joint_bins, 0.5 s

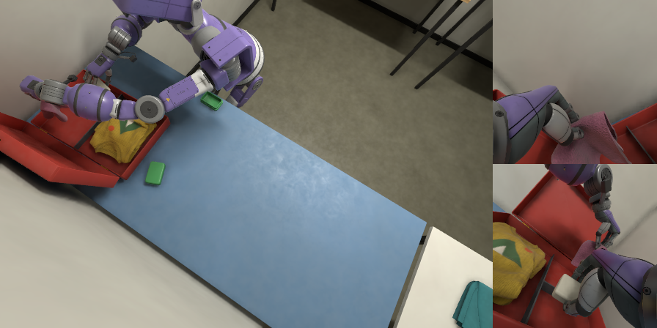R joints 41 47 -21 141 16 -71 34, 484 -172 917, 42 0 -91, 87 26 41, 40, tips 15 17 124, 21 72 125, 4 72 125, -12 73 122. L joints 109 0 -59 52 82 -50 -22, 664 -171 1017, 15 -34 -93, -44 82 -37, 4, tips 16 -32 124, 21 -50 126, 9 -51 127, -13 -48 122. Torso joints 380. Base. Camera 453 708 1899, -25 -21 -94, -79 61 8

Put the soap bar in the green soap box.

128 128 128 128 128 128 128 66 129 127 128 128 128 128 128 128 128 128 128 128 128 128 128 127 128 128 127 0 128 128 128 128 128 128 128 128 128 128 128 128 128 135 114 126
